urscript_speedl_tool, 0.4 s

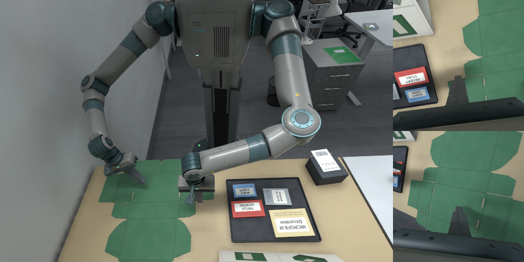R -327 807 434, 36 93 -9, -93 36 -5, 0. L -58 788 328, 1 100 1, -100 1 4, 0. Base. Camera 883, -7 74 67, 100 9 0

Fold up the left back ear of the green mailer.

speedl(in_tool([0.008, 0.042, 0.020, -0.02, -0.12, 0.09]), a=5) # right
rq_move(255) # right
speedl(in_tool([-0.002, 0.010, 0.058, 0.00, 0.00, -0.03]), a=5) # left
rq_move(253) # left
set_base([0.000, 0.000, 0.000])
